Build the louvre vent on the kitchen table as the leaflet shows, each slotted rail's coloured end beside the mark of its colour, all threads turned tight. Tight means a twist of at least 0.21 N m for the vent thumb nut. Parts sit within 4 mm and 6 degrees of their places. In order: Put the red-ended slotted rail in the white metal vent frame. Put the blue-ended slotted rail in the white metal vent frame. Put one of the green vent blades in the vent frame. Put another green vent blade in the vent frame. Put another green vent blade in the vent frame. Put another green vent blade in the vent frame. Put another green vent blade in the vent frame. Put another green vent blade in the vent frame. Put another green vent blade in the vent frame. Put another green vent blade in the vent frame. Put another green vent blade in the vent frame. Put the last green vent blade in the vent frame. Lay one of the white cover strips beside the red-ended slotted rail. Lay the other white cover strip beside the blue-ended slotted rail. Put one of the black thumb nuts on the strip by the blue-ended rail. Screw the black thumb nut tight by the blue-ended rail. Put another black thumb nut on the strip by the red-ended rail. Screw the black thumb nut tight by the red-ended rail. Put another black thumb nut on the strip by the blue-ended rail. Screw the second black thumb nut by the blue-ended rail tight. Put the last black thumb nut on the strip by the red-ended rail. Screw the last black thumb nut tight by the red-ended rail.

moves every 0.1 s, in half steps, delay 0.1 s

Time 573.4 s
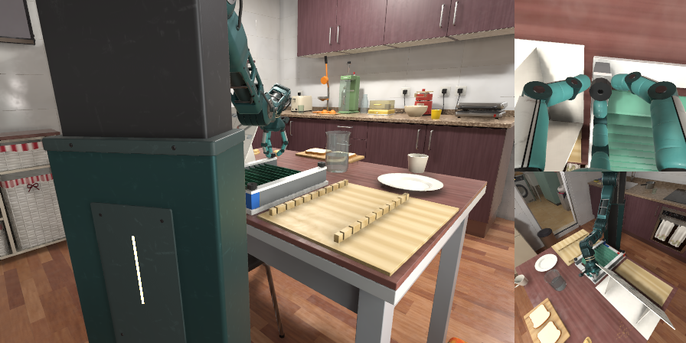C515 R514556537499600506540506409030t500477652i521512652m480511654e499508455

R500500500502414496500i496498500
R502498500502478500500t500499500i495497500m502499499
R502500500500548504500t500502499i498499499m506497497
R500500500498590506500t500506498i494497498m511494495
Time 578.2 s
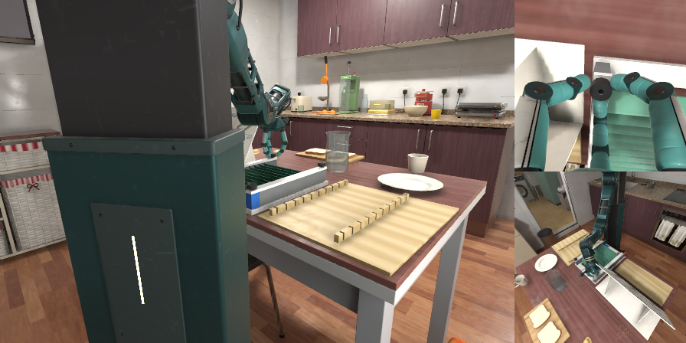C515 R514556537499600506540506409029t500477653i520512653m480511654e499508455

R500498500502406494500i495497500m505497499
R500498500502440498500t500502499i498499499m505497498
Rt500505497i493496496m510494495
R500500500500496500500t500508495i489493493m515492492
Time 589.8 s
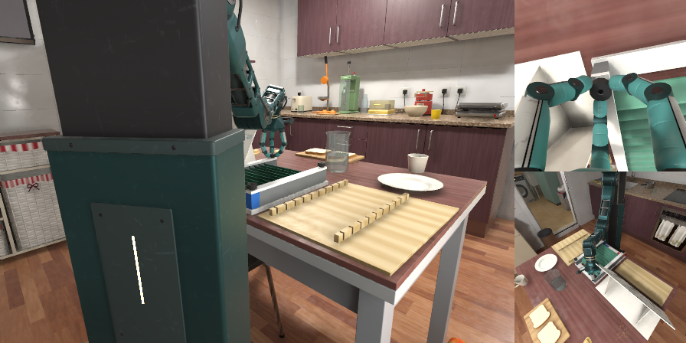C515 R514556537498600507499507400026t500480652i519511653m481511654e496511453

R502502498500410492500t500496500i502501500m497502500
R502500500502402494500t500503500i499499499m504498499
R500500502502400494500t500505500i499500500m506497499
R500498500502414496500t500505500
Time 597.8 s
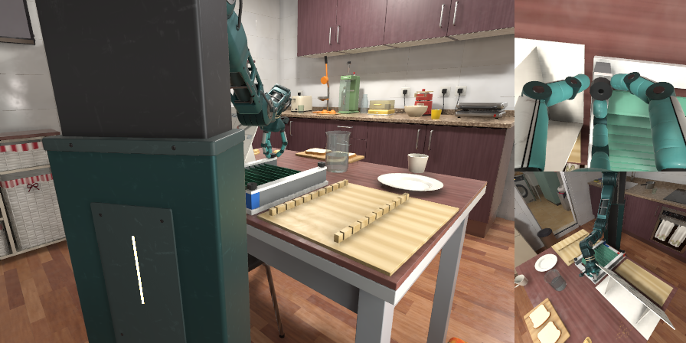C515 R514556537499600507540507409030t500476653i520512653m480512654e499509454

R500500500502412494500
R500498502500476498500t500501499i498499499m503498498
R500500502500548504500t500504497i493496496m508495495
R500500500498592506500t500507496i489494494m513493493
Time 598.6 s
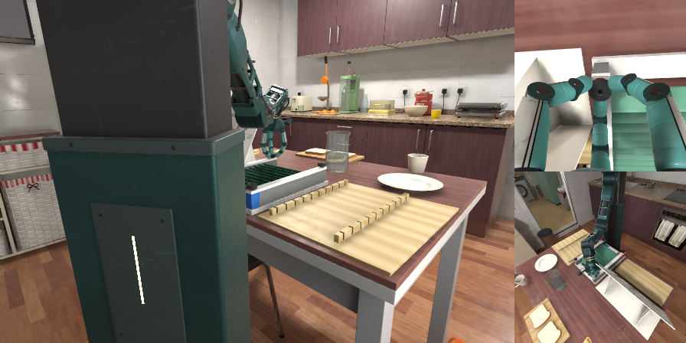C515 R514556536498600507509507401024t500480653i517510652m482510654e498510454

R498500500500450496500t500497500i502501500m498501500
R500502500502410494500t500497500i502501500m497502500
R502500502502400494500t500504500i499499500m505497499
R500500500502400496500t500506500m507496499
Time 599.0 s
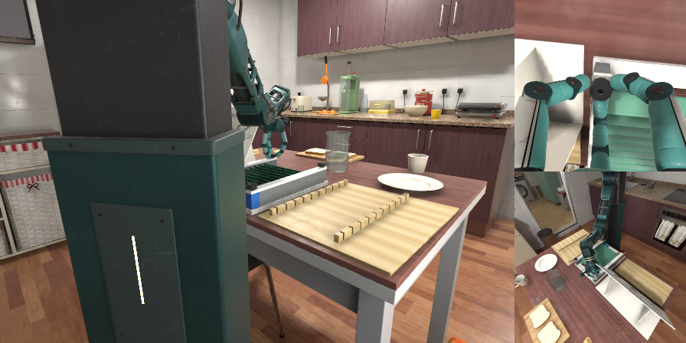C515 R514556537499600507540507409030t500477653i520511653m480512654e499509454

R500498500502414496500
R502498500502478500500t500502499i498499499m504498498
R502500500500550504500t500504497i492496496m508495495
R502500500498590506500t500508496i488493495m513493493
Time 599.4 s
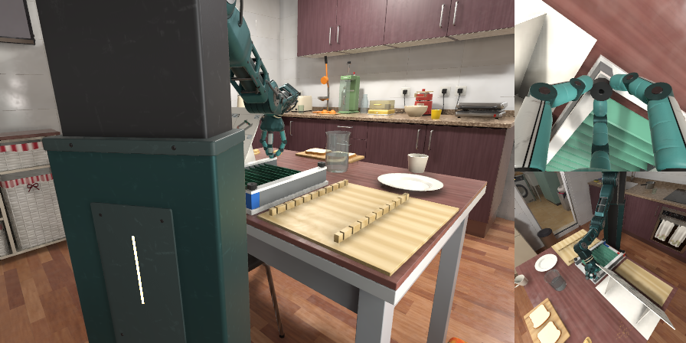C515 R514556537498600507570506429024t500481653i519511653m482510654e504500459

R500500500498600506500t500508497i491495496m511494495
R500498502498600506500t500503499i498499499m503498499
R500498500500586506500t500499501i502501501m499501501
R500498500500522500500t500498500i503501500m498501500
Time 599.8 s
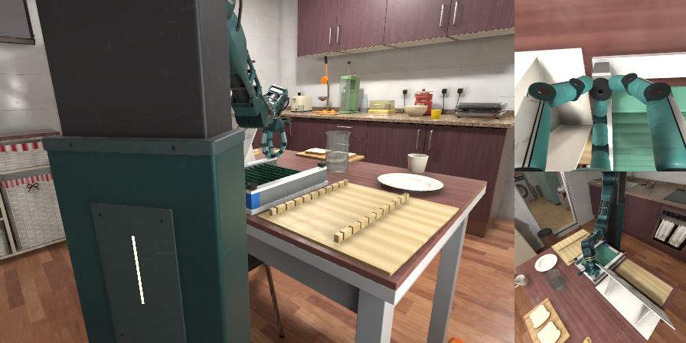C515 R514556537498600506509507401023t500481653i518510652m483510654e498510454

R500500500500452496500t500497500i503502500m498501500
R500500500500410494500t500497500i503502500m497501500
R500500500502400494500t500505500i497498500m506497499
R500500500502400494500m507496499
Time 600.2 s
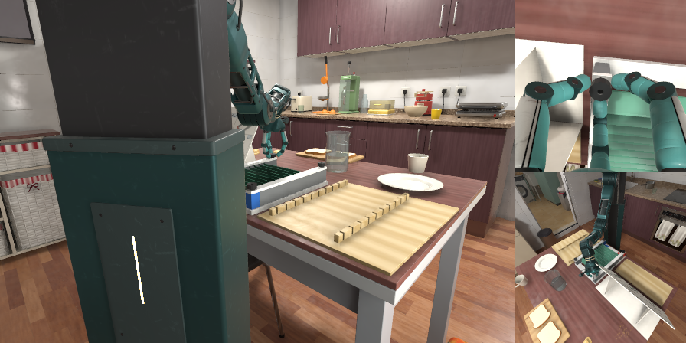C515 R514556537499600506532506405029t500478653i521512653m480511654e499508455

R500500500502414496500t500507500i495497500
R502500500502478500500t500501499i498499500m502499499
R502500500500548504500t500506497i495497497m508495495
R502502500498590506500t500509495i491495495m514492493
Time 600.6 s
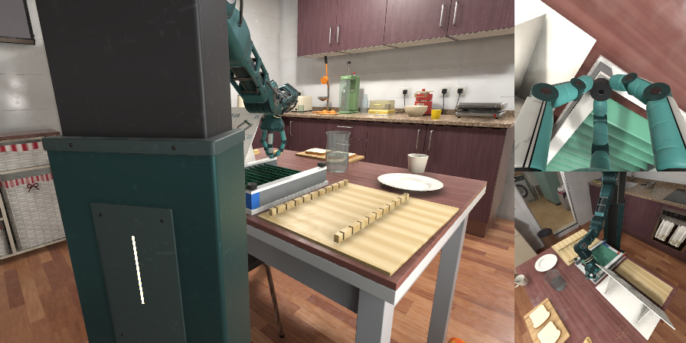C515 R514556537499600507570506429024t500481654i518511653m482510654e504500459

R500500500498600508500t500509497i492495496m511493495
R500500500498600506500t500503499i498499499m503498499
R500498500500586504500t500499501i501501501m499501501
R500498500502522500500t500498500i502501501m498501500
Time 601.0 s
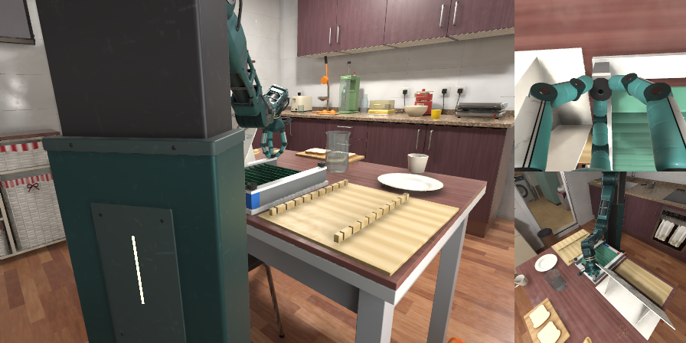C515 R514556537498600506509506401023t500481653i518510652m482510654e498510454

R500500500502452496500t500497500i502501501m498501500
R500502500500410494500t500497500i503502500m497502500
R500500500500402494500t500506498i496498499m506496498
R500498500502400494500t500508499i494496499m508495498
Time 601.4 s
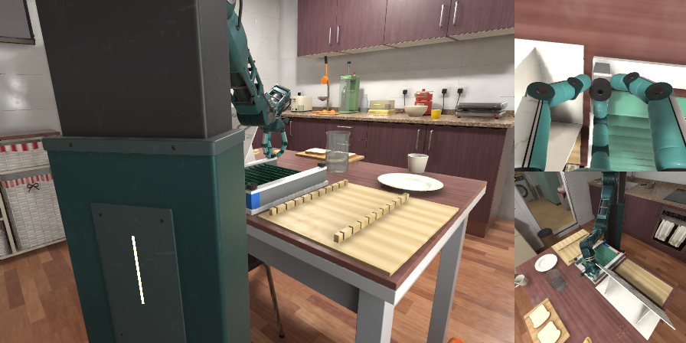C515 R514557537499600506541506409030t500478654i520512653m480512654e499509454

R500498500502408496500i494497499
R500498500502440498500t500503499i498499499m504498498
Rt500506496i493496496m509495495
Rt500509495i489494494m514492493
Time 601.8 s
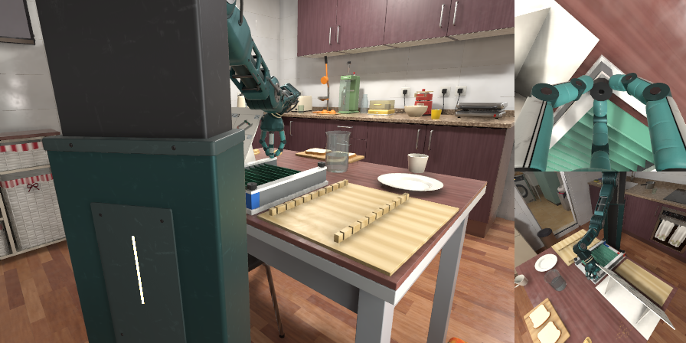C515 R514556537498600507581505441024t500481654i518511653m482510654e505498461

R500498500500500500500t500511495i487492493m515491492
R500498500
R500498500500506500500
R502498500500538502500
R502498500498574504500
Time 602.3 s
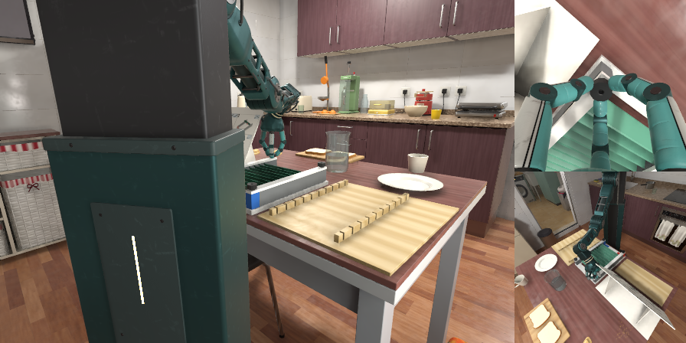C515 R514556537498600507579505439022t500482653i517510652m483510653e505498461

R502498500498594506500
R500498500500598506500t500508497i491495496m511494495
R500498500500600506500t500503499i497498499m504498499
R500498500500588506500t500499500i501500500m499500500
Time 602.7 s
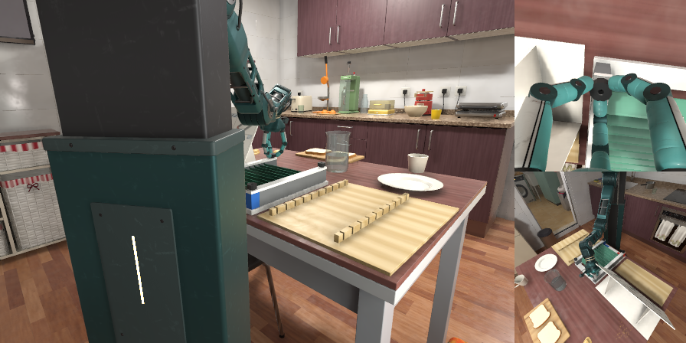C515 R514557537499600506534506406022t500482653i517510652m483510653e499508455

R500498500500522502500t500499500i501501500
R498500498500452496500t500498499i501501499m499500499
R500502498500412494500t500498499i502501499m499501499
R500500500502402494500t500504499i497499499m505497498
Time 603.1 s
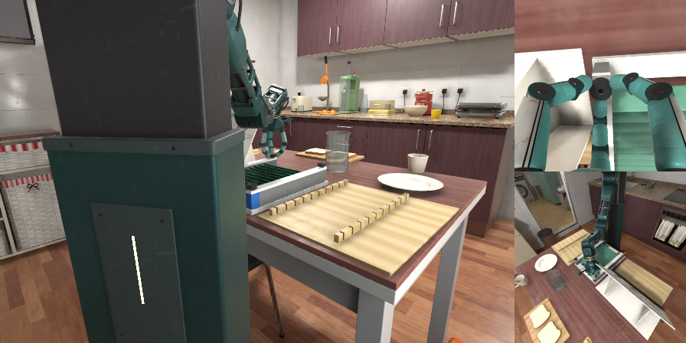C515 R514556537499600506523507403026t500479653i519511652m481511654e498510453

R500500500502400494500t500508498i493496498m510494496
R500500500502412496500t500512496i488493496m514492494
R502500500500478500500t500511495i488493494m515492493
R502498500500550504500i488493494
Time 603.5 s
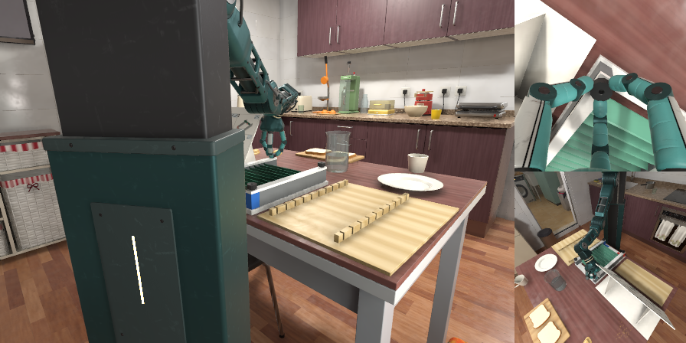C515 R514556537499600507576505435022t500482653i518510652m483510653e504500459

R502500500498590506500
R500500500498598506500t500508497i491495496m510494495
R500500500498600506500t500503499i497498499m504498499
R500498500500588506500t500499500i501500500m499500500
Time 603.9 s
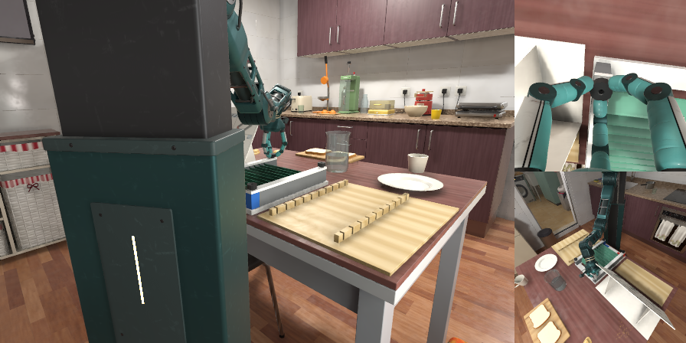C515 R514556537499600506526506404023t500482653i518510652m483510653e499508455

R500500498502522502500t500499500
R500500498502452496500t500498500i501501500m498501500
R500500500500412494500t500498500i502501500m498501500
R500500502502402494500t500502499i498499500m504498499
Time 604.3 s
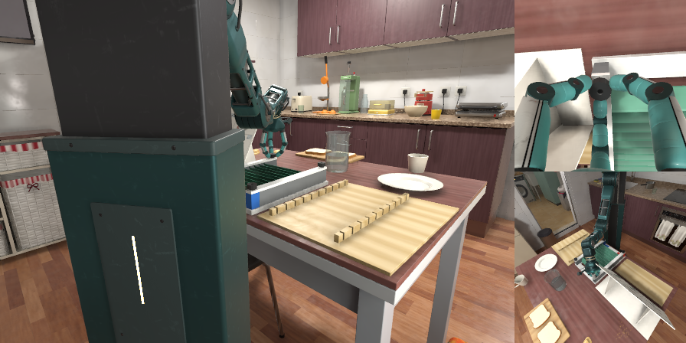C515 R514556536499600507524507403027t500479653i519511652m481511653e498510453

R500500500502400494500t500502499i496498500m502499499
R500500500502406494500
R500498500502440498500i499500500m502499499
R500498500502476500500t500505498i495497497m507496497
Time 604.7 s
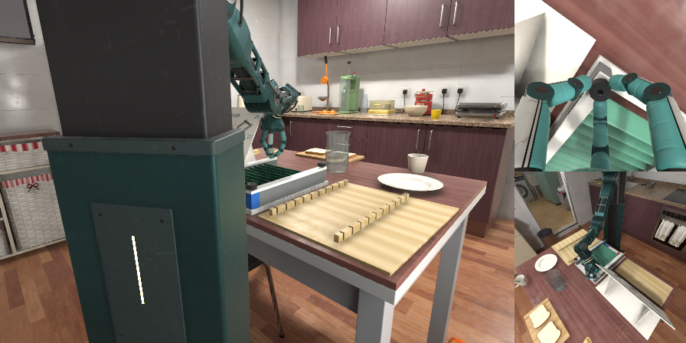C515 R514556537499600507578505438026t500479653i518510653m481511653e504500460

Rt500508497i491495495m512493495
Rt500509497i490494495m512493495
R500498500500506500500t500508497
R500498502498538502500t500512494i486492492m516491491
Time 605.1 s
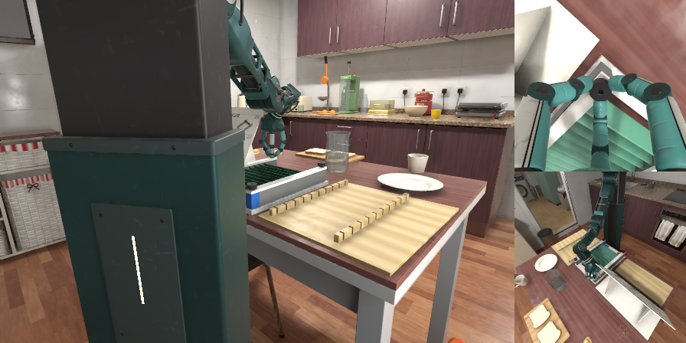C515 R514557537498600507581506442023t500481652i517510652m483510653e505497461

R500498500498574504500i485491492m517490491
R500498500498596506500t500513494i484491491m518489490
R500498500500600506500t500514493i481489489m521488488
R500498500500600506500t500516492i479488488m522487487
